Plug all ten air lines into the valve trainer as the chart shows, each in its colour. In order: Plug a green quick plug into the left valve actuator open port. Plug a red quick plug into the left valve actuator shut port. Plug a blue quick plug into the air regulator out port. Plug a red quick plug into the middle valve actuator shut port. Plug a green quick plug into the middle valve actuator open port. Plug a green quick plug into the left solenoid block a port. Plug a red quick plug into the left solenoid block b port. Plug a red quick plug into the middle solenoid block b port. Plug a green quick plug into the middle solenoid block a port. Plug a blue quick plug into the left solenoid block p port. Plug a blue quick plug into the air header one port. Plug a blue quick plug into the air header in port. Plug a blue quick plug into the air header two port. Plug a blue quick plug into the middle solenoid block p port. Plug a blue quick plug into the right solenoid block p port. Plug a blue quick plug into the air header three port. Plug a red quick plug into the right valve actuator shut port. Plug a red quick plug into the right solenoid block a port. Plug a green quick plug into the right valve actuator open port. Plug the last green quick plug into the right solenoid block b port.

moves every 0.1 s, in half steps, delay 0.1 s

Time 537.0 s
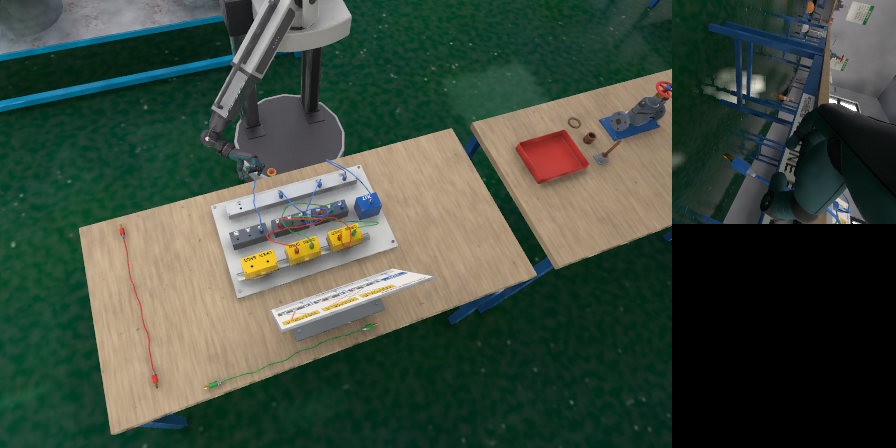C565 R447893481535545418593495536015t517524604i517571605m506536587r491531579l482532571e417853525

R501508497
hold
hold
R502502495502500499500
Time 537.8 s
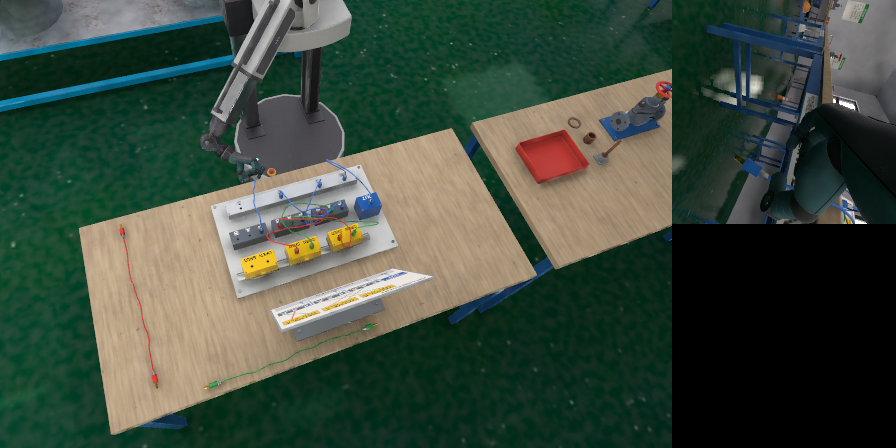C565 R447895480535546419593493536015t517524604i517571605m506536587r491531579l482532571e417855524

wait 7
R502498499
R502488499
R499478498
R499472498
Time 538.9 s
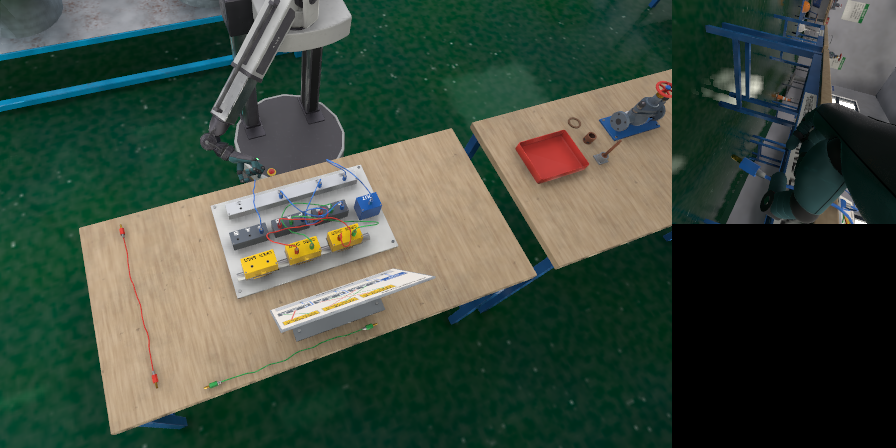C565 R447893480535546419593493536015t517524604i517571605m506536587r491531579l482532571e417853524

R502472499
R502482499
hold
hold
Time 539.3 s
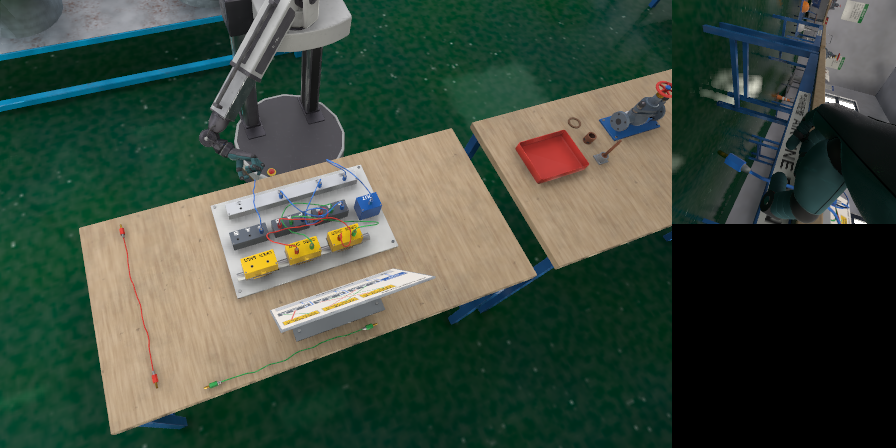C565 R447889480535546419593493536015t517524604i517571605m506536587r491531579l482532571e417849524

hold
R501504497
R501518497e500518500
R501534497e500534500
R500548500e500546500
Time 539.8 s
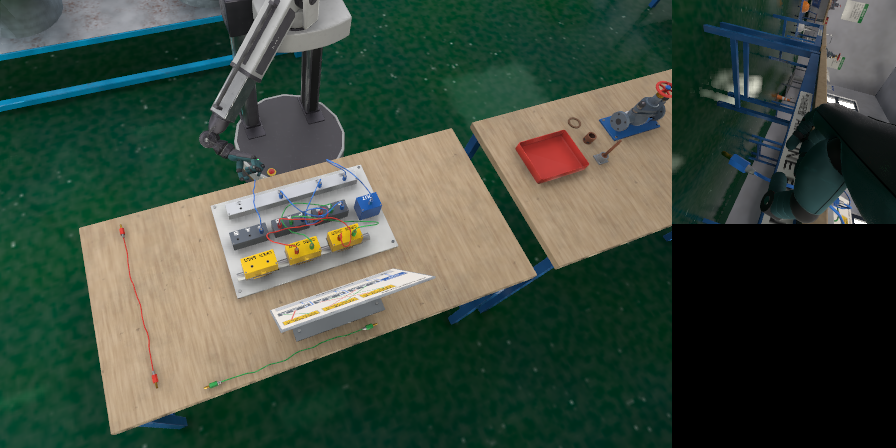C565 R447893480535546419593493536015t517524604i517571605m506536587r491531579l482532571e417853524

R500544500e498544501
R500544500e500542500
R501536497e500536500
R501530497e500530500
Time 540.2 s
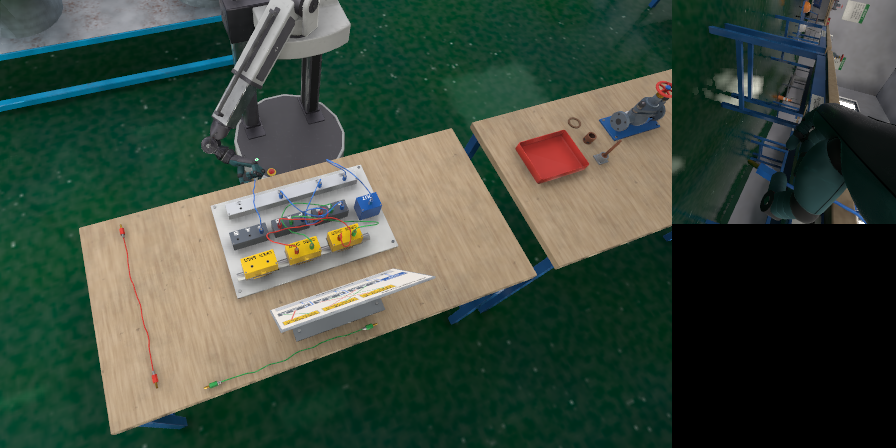C565 R447902480535546419593493536015t517524604i517571605m506536587r491531579l482532571e417862524

R502524499e502524499
R500516500e501518502
hold
hold
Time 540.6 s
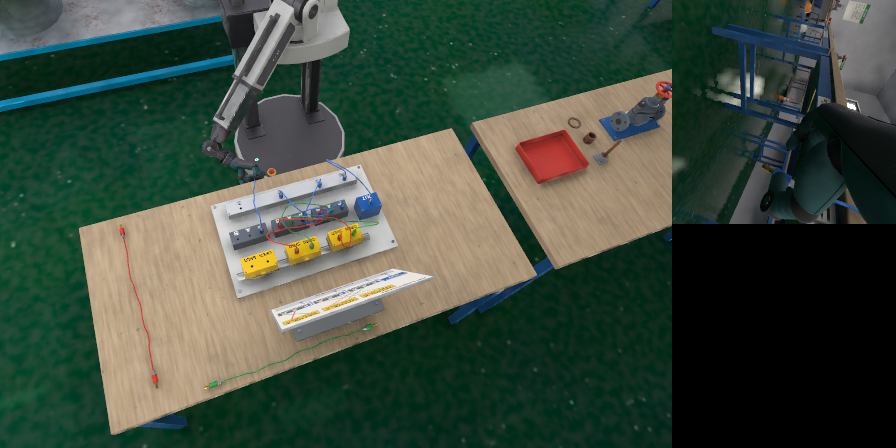C565 R447905480535546419593493536015t517524604i517571605m506536587r491531579l482532571e417865524

hold
hold
R505494485502498493500t500501500i500499500
R509488471505496483500t500502500i500497499m500500499r500500499l501500500
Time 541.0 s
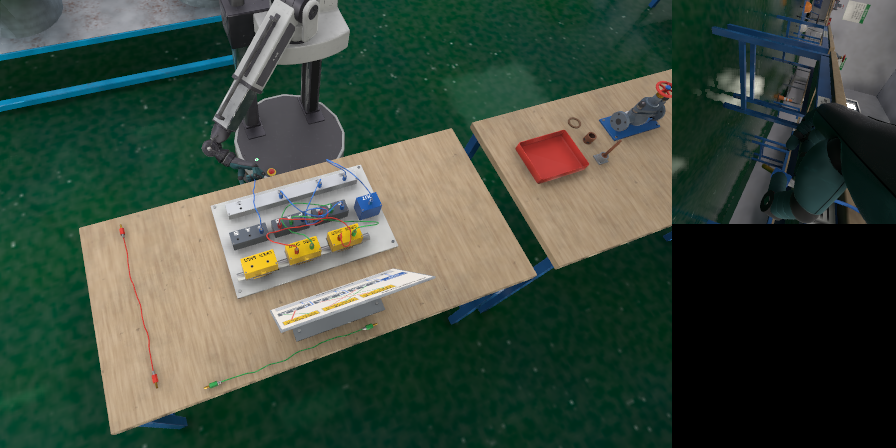C565 R448905479536546419593491537015t517524604i517571605m506536587r491531579l482532571e417866523

R511486464505496479500t500501500i500499500m501500500
R509488465504496482500m500500501
R509494473502498489500m500500501l500501501
R510502480
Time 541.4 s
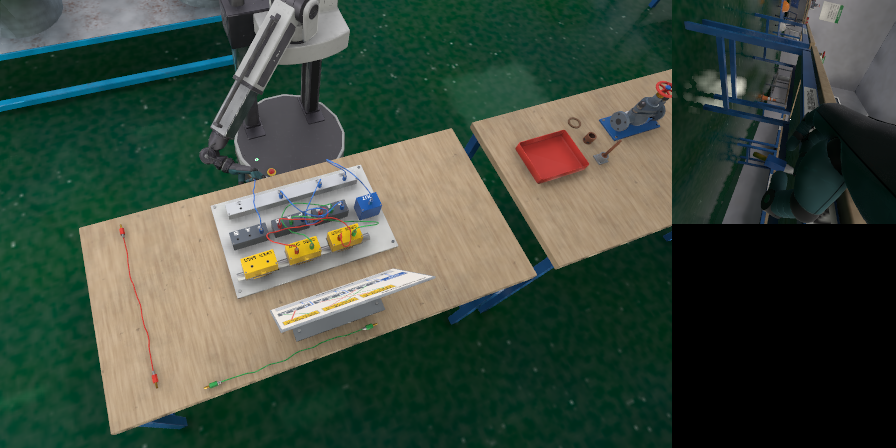C565 R450902473544543421590479538013t517525604i517570605m506536587r491531579l482532570e415868515

R509508484
R508508487
R505506492
hold
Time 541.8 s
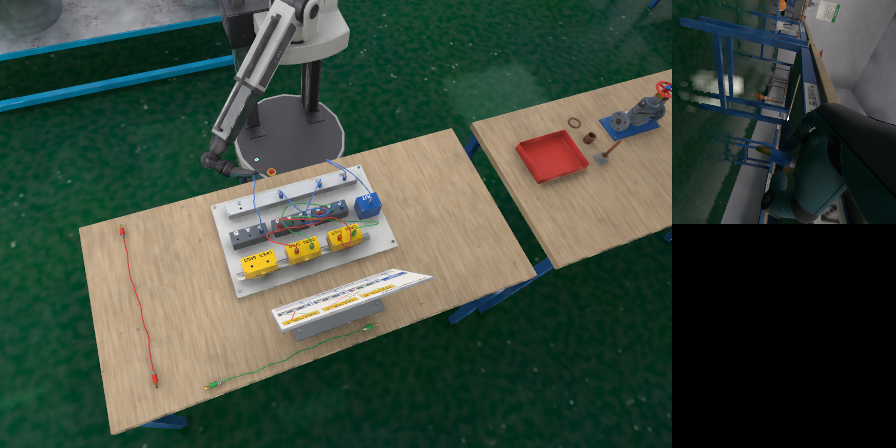C565 R451904470544543421590478538013t517525604i517570605m506536587r491532579l482533571e416870513

hold
hold
Ri500499500
Rt500504500i500496500
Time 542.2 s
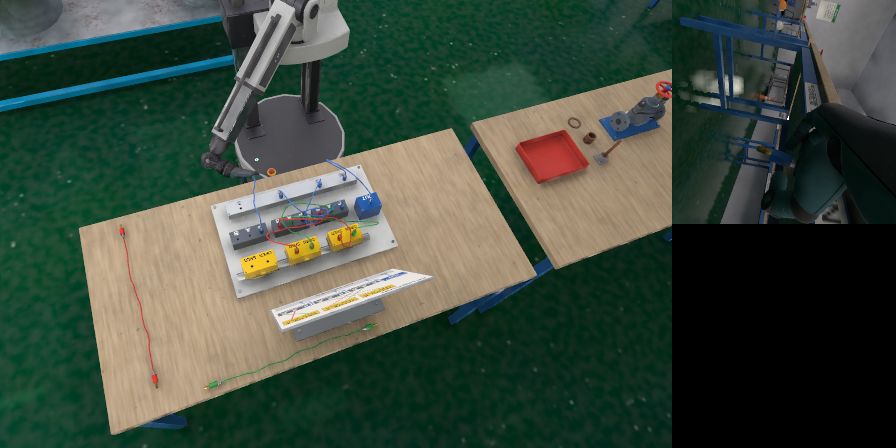C565 R451904470544543421590478538013t517525604i517570605m506536587r491532579l482533571e416870513

Rt500505500i500495499
Ri501495499
Rt500503500i501495499
Ri501496500
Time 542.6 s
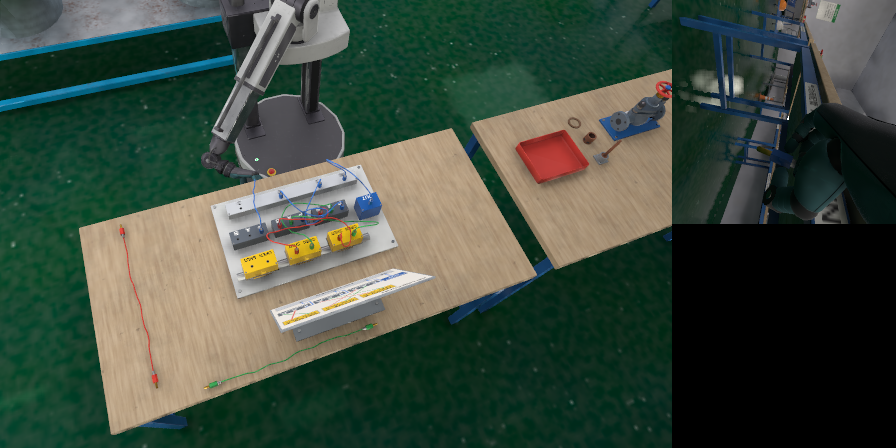C565 R451904470544543421590478538005t517530604i518564604m506536587r491532579l482533571e416870513

Rt500502500i500496500
Rt500503500i500496499
Rt500503500i500495499
Rt500501500i500499500
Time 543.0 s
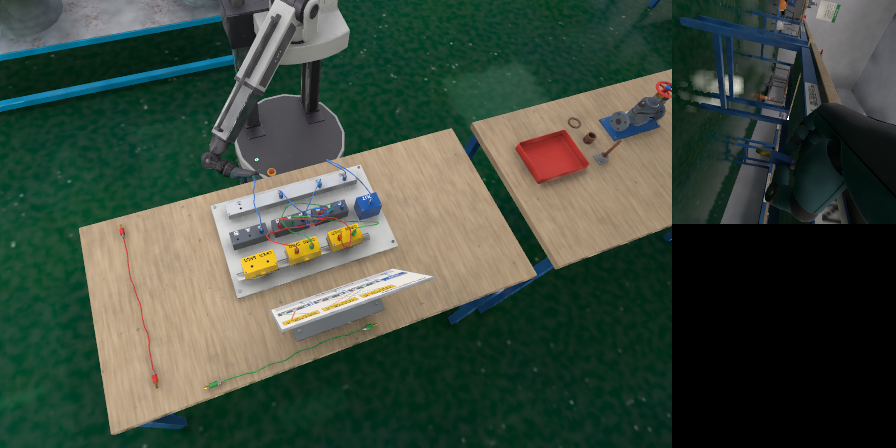C565 R451904470544543421590478538000t517533604i519559604m506536587r491532579l482533571e416870513

Rt501502498i501497498m500499498r500499498l501500499
Rt501504498i501496498m500498496r500499496l501499496
Rm500498496
Rt500504498m500498496r500499496l501499496
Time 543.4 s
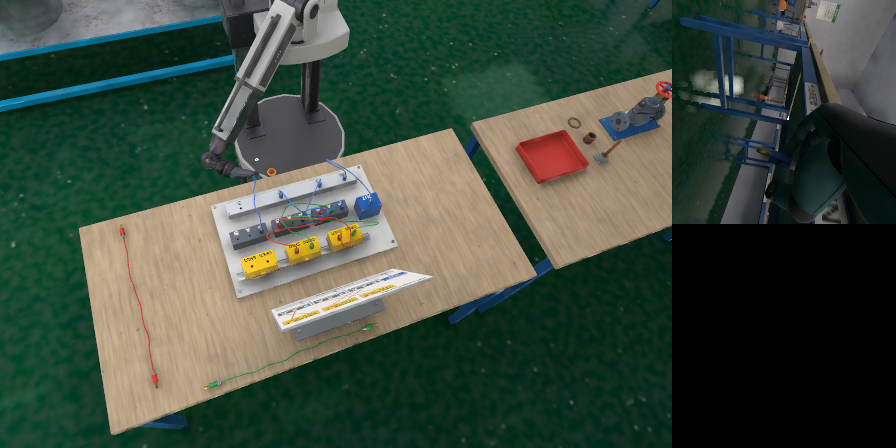C565 R451904470544543421590478538000t518534604i519558604m506535584r491531576l482532567e416870513

Ri500496498m500498496r500499496l501499496
Rm500498496r500499496
Rt500504497i501495497m500499496r500499496l501500496
Rt499504497m500499496r500499496l501500496
